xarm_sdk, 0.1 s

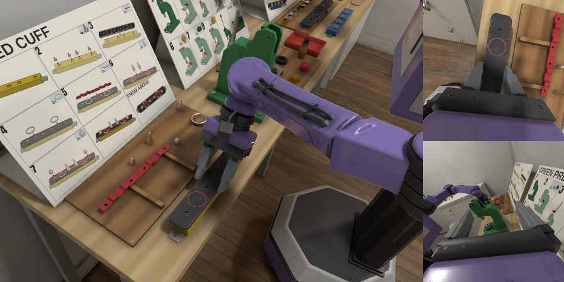R 563 -84 276, 2 100 -7, 98 -3 -22, 94. L 425 464 50, 6 47 -88, 99 -13 0, 45. Camera 303 857 574, 23 -67 -71, -91 -41 10
right.set_servo_cartesian([563.1, -83.7, 275.8, -108.0, -76.9, 16.5])
right.set_gripper_position(850)
left.set_servo_cartesian([424.6, 464.1, 50.0, -179.7, -28.5, 82.4])
left.set_gripper_position(411)

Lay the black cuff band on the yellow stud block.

right.set_servo_cartesian([562.9, -83.7, 275.9, -108.1, -76.9, 16.6])
left.set_servo_cartesian([424.7, 464.2, 43.9, -179.7, -28.5, 82.4])
left.set_gripper_position(321)
